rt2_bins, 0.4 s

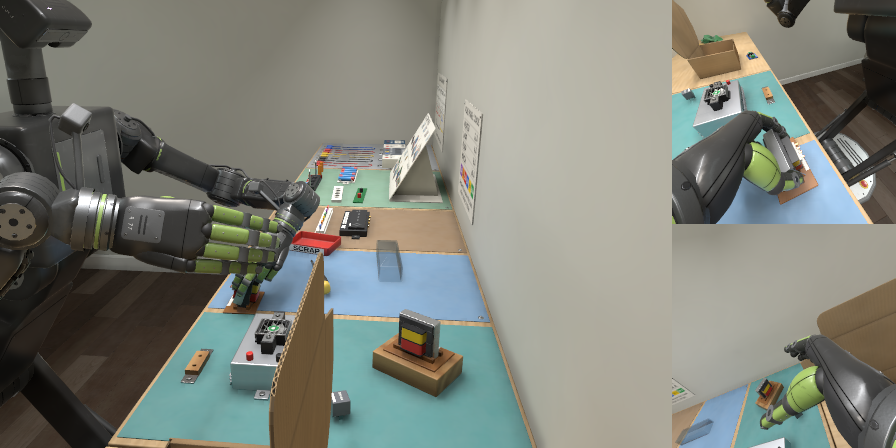R 476 -307 335, 43 80 -41, 90 -42 11, 96, tips 15 -12 123, 21 106 124, 4 106 125, -13 107 122, -28 104 102. L 347 130 54, -50 0 -86, 4 100 -2, 56, tips 18 -10 124, 23 -74 125, 5 -87 125, -10 -43 56, -22 -42 51. Base. Camera 665 -892 551, -11 94 -33, 99 11 0

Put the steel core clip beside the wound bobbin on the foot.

0 128 128 128 128 128 128 0 128 128 128 128 128 128 128 128 128 128 128 128 128 128 128 128 128 120 128 128 128 146 128 128 128 128 129 127 128 128 127 128 128 128 128 128 128 128 128 128
